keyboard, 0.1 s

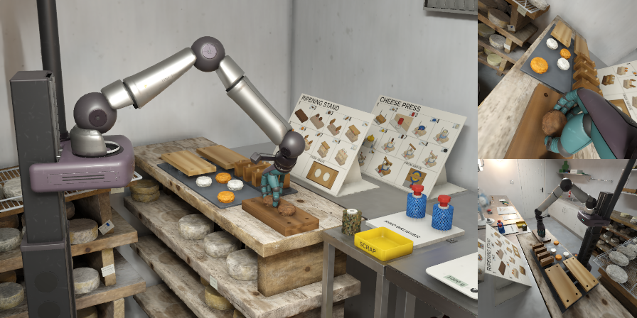R 97 719 1871, 0 100 0, -34 0 94, 48, tips 15 15 124, 21 78 125, 4 78 125, -12 72 122, -28 74 109. Base. Camera 768, 0 30 95, 100 0 0

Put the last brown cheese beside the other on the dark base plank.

> r1 x2 thumb 0 -3 0 index 0 2 0 middle 0 2 0
